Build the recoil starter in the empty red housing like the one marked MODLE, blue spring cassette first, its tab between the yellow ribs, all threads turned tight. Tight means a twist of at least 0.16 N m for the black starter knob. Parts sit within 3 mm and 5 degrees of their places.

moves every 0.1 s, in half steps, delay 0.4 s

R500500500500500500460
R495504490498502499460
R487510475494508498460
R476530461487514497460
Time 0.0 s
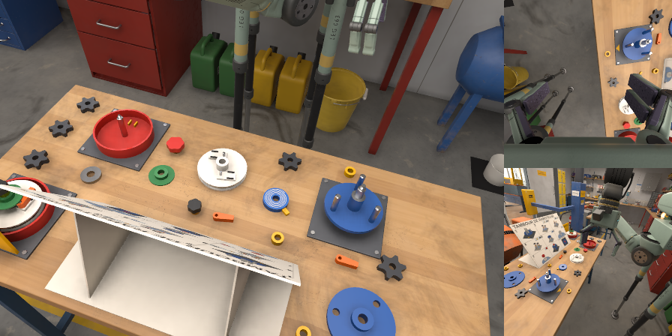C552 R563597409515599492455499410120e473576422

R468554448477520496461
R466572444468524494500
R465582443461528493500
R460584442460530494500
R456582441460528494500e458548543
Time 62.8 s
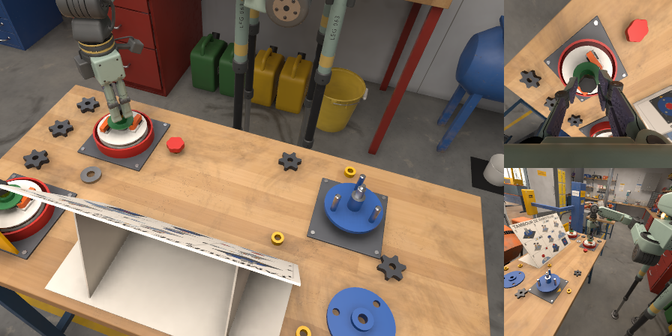C552 R434644402501600500568500427035e443598490

R500498500
hold
hold
hold
R500498500500508500500
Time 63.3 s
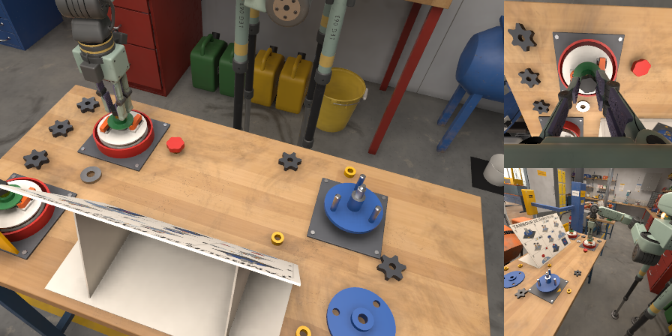C552 R434644402501600500596500472027e443599490

R500498500500550500500
R500498500500596500500
R500498500500614500500
R500498500500618500500
R500498500500622500500
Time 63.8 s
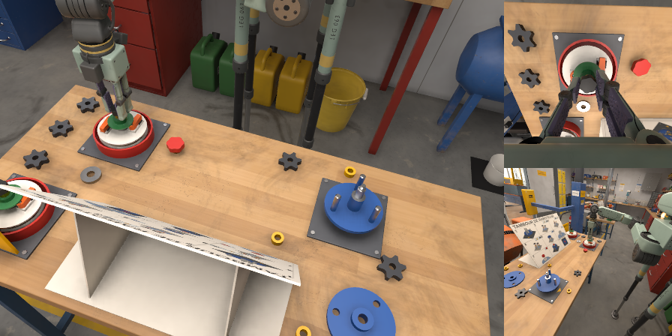C552 R434644402501600501595500470027e443599490

R500498500500620500500
R500498500500620500500
R500498500500622500500e511464502
R500498500500620500500
R499500502500620500500e508474499
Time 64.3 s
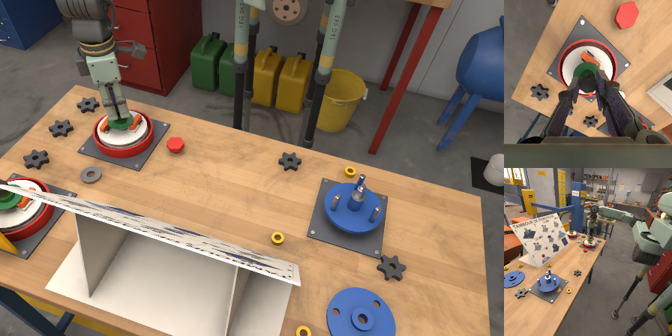C552 R434644402501600500525500403027e444593491

R499500502500618500500e501496498
R499500502500620500500
R499500502501620498500e497506497
R499500502501622498500e498504499
R499500502500622500500e498504499
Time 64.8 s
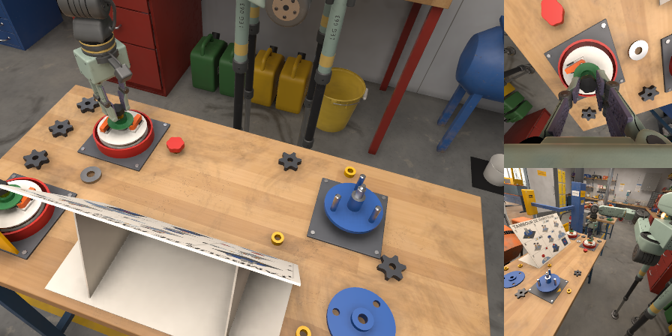C552 R434644402500600499423499436027e447585492

R499500502500620500500e498504499
R499500502501622498500
R502500501500620500500e498502499
R502500501500620500500
R502500501500620497500e501496498
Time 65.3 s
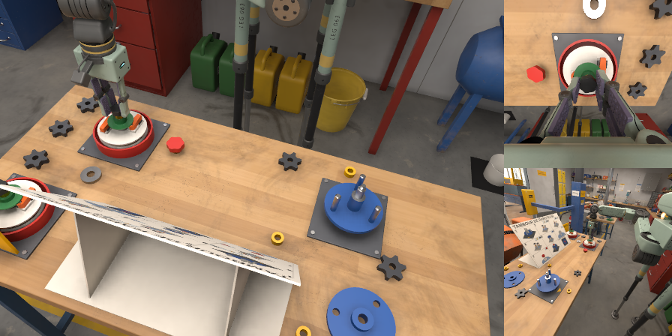C552 R434644402499600500409499541027e447585491

R502500501498618499500e497508500
R502500501500618500500
R502500501498618499500e499504502
R500500500498620499500e499506502
R500500500500620500500
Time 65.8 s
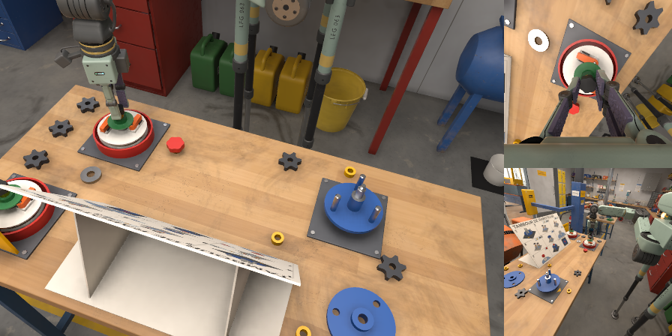C552 R434644402499600501488499599027e447584491

R500500500500610500500
R500500500500572500500
hold
R500500500500504500500
hold
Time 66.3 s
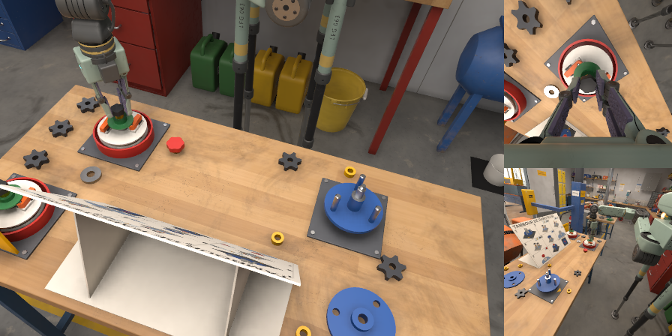C552 R434644402500600501589500546027e447583491

hold
R500500500500500500510
R500500500500500500508
hold
hold
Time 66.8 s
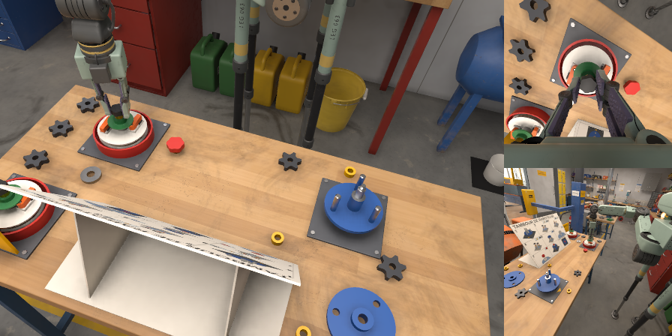C552 R434644402500600501599500515027e449581491

R500500500500492500500e496510502
R500498500500450500500
R500498500500404500500
R500500500500384500500
R500502500500380500500
